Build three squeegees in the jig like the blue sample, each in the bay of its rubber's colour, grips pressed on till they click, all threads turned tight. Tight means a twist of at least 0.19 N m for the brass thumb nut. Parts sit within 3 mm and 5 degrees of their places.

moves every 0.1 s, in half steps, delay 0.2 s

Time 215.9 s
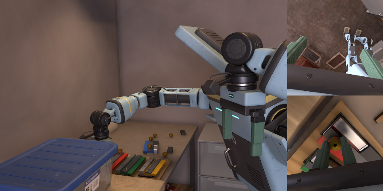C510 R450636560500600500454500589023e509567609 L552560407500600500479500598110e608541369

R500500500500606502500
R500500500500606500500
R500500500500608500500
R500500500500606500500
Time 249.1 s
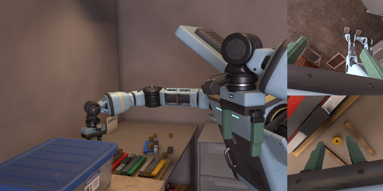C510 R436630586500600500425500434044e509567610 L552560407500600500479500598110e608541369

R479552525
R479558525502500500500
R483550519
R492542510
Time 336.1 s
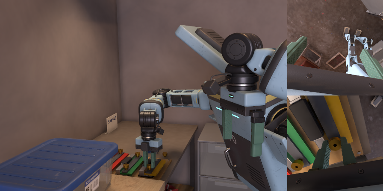C510 R502636553500600500588500452023e522573628 L552560407500600500479500598110e608541369

R498500500500590500500
R498500500500610500500
R498500502502614500500
R500500502502614500500
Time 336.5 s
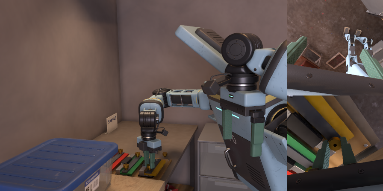C510 R502636553500600500559500419023e522573628 L552560407500600500479500598110e608541369

R500500500502614502500
R498500500502614502500e498498500
R498500500500614502500
R498500502500614500500
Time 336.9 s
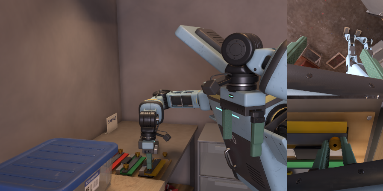C510 R502636553500600500468500405023e522574628 L552560407500600500479500598110e608541369

R500500502500614500500
R500502502502616502500
R500502502502614502500e498502496
R500502502502614500500
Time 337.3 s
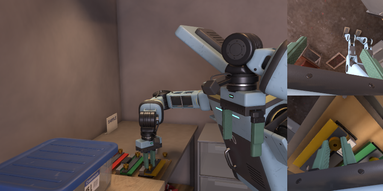C510 R502636553500600500408500460023e523576628 L552560407500600500479500598110e608541369

R500502502500616500500
R500502502502616502500
R500502502502614500500
R500502502500614500500e500502498
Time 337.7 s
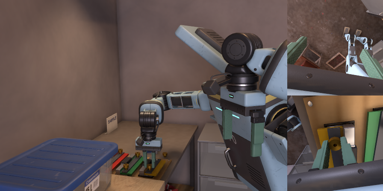C510 R502636553500600501409500543023e523577628 L552560407500600500479500598110e608541369

R500502502502616502500
R500502502502614502500
R500502502502614502500
R500502502502614500500e500502500
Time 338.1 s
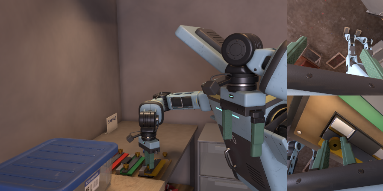C510 R502636553500600500471500596023e523578628 L552560407500600500479500598110e608541369

R500502502502614500500
R500502502502614500500
R500502502502614500500
R500502502502614500500
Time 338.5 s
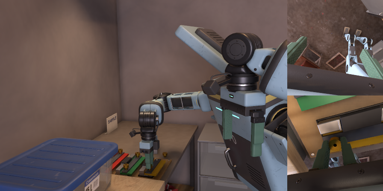C510 R502636553501600500553500585023e523580628 L552560407500600500479500598110e608541369

R500502502502608500500e500502498
R500502502502568500500
R500502502502526500500
hold
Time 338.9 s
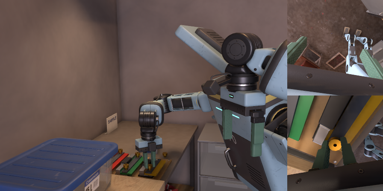C510 R502636553500600499595500530023e524580628 L552560407500600500479500598110e608541369

hold
R500502502502498500510
hold
hold
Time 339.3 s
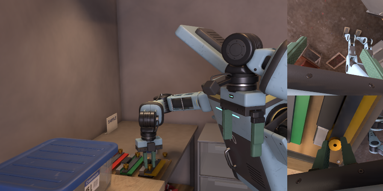C510 R502636553500600500596500528023e524581628 L552560407500600500479500598110e608541369

hold
R500498498500492500500
R500498498500454500500
R500498500500410500500
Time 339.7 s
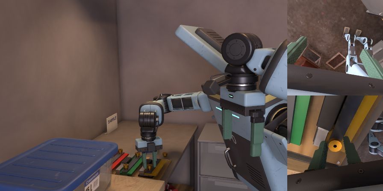C510 R502636553500600500595500530033e523581628 L552560407500600500479500598110e608541369

R500498500500388498500
R500498500500386498500e498492502
R500500500498386500500
R500500500498386500500
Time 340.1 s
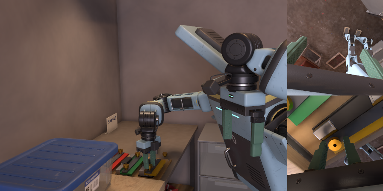C510 R502636553501600501551499586033e523580628 L552560407500600500479500598110e608541369

R500500500500386500500e498490500
R500500500500386498500
R500500500500386498500
R500500500500386500500
